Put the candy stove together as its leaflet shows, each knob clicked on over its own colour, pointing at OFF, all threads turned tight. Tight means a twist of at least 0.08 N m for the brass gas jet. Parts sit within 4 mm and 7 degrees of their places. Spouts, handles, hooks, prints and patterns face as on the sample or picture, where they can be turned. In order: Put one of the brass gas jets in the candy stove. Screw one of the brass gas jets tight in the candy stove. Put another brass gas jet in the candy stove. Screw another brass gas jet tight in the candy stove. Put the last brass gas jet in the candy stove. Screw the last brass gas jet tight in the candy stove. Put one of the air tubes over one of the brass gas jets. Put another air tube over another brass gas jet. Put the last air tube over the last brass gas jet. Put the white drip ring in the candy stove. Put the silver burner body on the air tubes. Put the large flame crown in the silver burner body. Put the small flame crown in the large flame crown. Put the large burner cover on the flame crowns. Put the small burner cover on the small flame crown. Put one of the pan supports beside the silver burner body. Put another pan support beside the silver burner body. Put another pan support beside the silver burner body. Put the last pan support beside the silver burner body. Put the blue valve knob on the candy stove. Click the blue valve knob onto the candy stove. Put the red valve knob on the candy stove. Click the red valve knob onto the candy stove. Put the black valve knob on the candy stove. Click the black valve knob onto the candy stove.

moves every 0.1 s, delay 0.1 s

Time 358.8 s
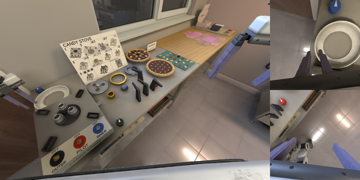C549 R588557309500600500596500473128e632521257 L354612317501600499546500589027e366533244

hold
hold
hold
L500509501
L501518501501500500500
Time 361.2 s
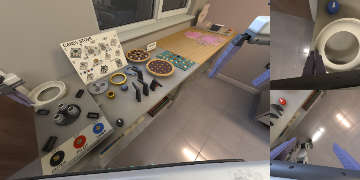C549 R588557309500600500596500473128e632521257 L355608317500600500547500588004e366533243

L516465490500514499500
L521472486500516500500
L526480483500518500500
L529487482500518499500
L530493481500518499500
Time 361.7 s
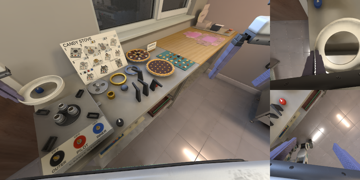C549 R588557309500600500596500473128e632521257 L364590311499600500570501572004e365531236

L531496480500518499500
L532498478500516498500
L534499478500514498500
L537499476500509499500
L538501475
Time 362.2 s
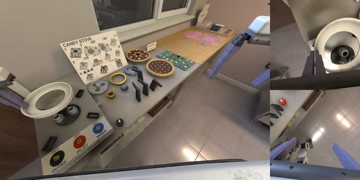C549 R588557309500600500596500473128e632521257 L381588299499600500589501546004e363533228

L528506481
L516511490
L507509496
hold
hold
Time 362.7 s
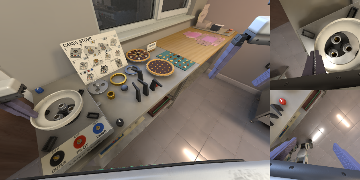C549 R588557309500600500596500473128e632521257 L394592291499600500590501544004e363534224

hold
L500506500501500498500
L501513500
L501516500
L501515500501500499500
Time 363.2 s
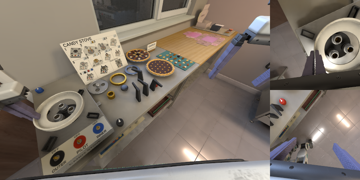C549 R588557309500600500596500473128e632521257 L394596291500600500590500544004e363535223

L501515500
L501515500
L501515500
L500514500
L500511500
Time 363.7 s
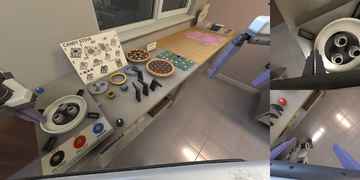C549 R588557309500600500596500473128e632521257 L394604291501600501590499544004e363536222

L501508500
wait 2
L500500500
hold
L500501500500500500515
hold
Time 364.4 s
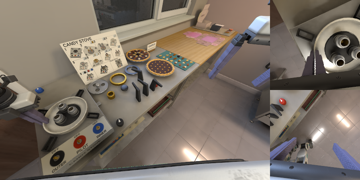C549 R588557309500600500596500473128e632521257 L394607291501600501590499544004e363536222

hold
hold
hold
hold
L500488500
L501475501500500500529
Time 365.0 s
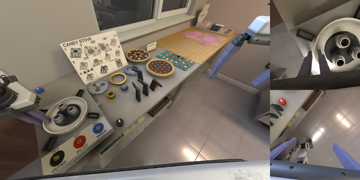C549 R588557309500600500596500473128e632521257 L394607291501600501590499544019e363536222

L504463507500499500500
L508459515500498500500
Re500500500 L515469528500498500500e504482535
L521484540499498500500
L524497546499498500500
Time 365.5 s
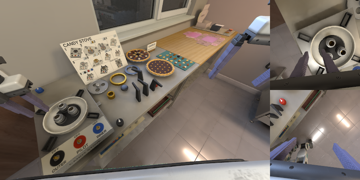C549 R588557309500600500596500473128e632521257 L398590298501600501589499546048e364532231

L526507546500498500500
L525509546501498500500
L525509546501498500500
L525510547501497500500e525494543
L525510547e530495544
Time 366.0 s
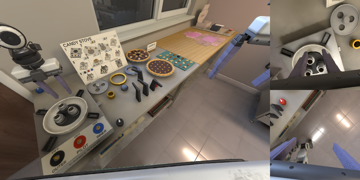C549 R588557309500600500596500473128e632521257 L412592323501600500587499549048e373525258

L525509547501498500500
L525510547501498500500
L525510547501498500500
L525512546501498500500
L522521541501498500500
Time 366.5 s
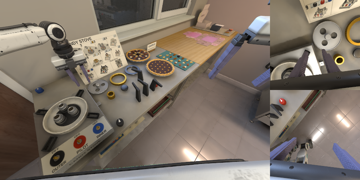C549 R588557309500600500596500473128e632521257 L426597348501600499585500553048e393526281

L517529533501498501500
L509529520e524515513
L503525509502499500500e509511506
L499515503e500505501
hold
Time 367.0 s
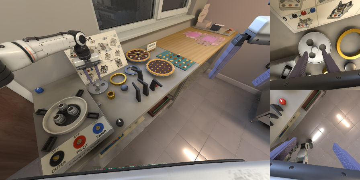C549 R588557309500600500596500473128e632521257 L434609363501600499583500556048e409533292

hold
L500500500500500500500
hold
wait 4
L500500499
hold
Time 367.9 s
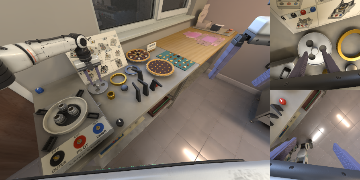C549 R588557309500600500596500473128e632521257 L434611363501600500583499556048e409533292

L500500500
hold
hold
L500507500
L500514501
L500518501500500501500
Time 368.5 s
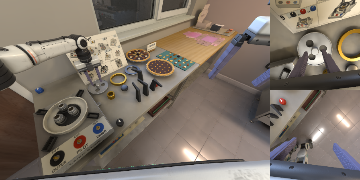C549 R588557309500600500596500473128e632521257 L434613363501600500583499556048e409534292

L500517500
L500514500
L500511500
L500506500
hold
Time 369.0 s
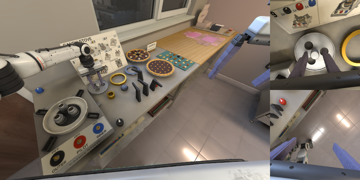C549 R588557309500600500596500473128e632521257 L434620363500600500583500556048e411539293

hold
L500500500500500500460
L500500500500500500460
L500500500500500500460
L500500500500500500464
hold
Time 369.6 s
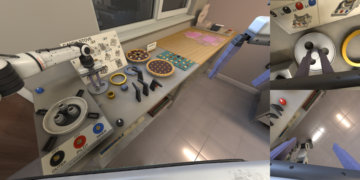C549 R588557309500600500596500473128e632521257 L434621363500600500583500556029e410539293

hold
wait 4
L500487500
L500473500500502500500
L500457501500504500500
L500447499500506500500e497473497
